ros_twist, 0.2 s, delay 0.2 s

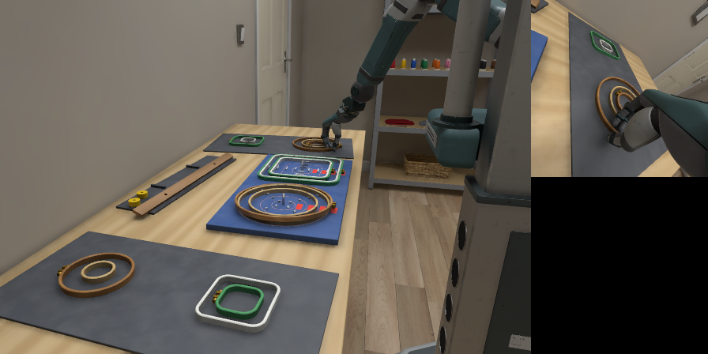R 457 459 21, 0 0 -100, 67 74 0, 13, tips 15 33 124, 21 61 125, 4 61 125. Base. Camera -926 350 400, 91 23 -34, 24 -97 0

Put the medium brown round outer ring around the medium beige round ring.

twist: {linear: {x: 0.000, y: 0.000, z: 0.000}, angular: {x: 0.00, y: 0.00, z: 0.00}}
gripper: {position: 0.004}
thumb: {thumb_x: -0.001, thumb_y: 0.022, thumb_z: 0.000}
index: {index_x: 0.000, index_y: -0.026, index_z: 0.000}
middle: {middle_x: 0.000, middle_y: -0.019, middle_z: 0.003}
cmd_vel: {linear: {x: 0.000, y: 0.000}, angular: {z: 0.00}}
